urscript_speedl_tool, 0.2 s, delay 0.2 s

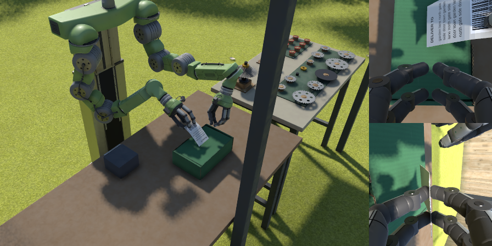R 39 1048 1283, 70 42 -58, 33 -91 -27, 0, tips 18 -6 145, 18 6 146, -18 6 146, -18 -6 146. L 159 1056 1307, -27 91 -33, -77 0 64, 4, tips 19 10 147, 18 -10 146, -18 -9 146, -18 10 146. Base. Camera 2002, 1 63 78, 100 -1 0

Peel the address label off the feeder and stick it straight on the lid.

speedl(in_tool([-0.002, 0.000, -0.001, 0.00, 0.00, 0.00]), a=5) # right
rq_move(255) # right
set_thumb([0.000, 0.000, 0.000]) # right
set_index([0.000, 0.000, 0.000]) # right
set_middle([0.000, 0.000, 0.000]) # right
set_ring([0.000, 0.000, 0.000]) # right
speedl(in_tool([0.002, 0.000, 0.000, 0.00, 0.00, 0.00]), a=5) # left
rq_move(248) # left
set_thumb([0.000, 0.000, 0.000]) # left
set_index([0.000, 0.000, 0.000]) # left
set_middle([0.000, 0.000, 0.000]) # left
set_ring([0.000, 0.000, 0.000]) # left
set_base([0.028, 0.026, 0.00])
